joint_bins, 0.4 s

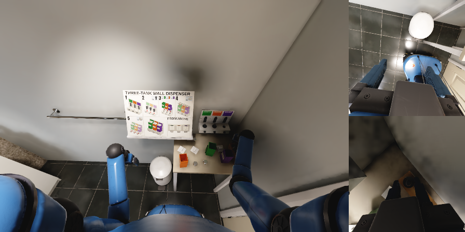R joints 26 21 72 -1 -72 4, 587 -469 113, 32 -18 -93, -50 -87 -1, 35. L joints 17 -8 121 2 -107 -16, 382 300 166, 10 0 -99, 0 -100 0, 94. Torso joints 800. Base. Camera 109 2 926, 68 2 -74, 3 -100 0

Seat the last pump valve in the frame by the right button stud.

128 128 126 127 130 128 96 128 128 128 128 128 128 255 128 128 128 128
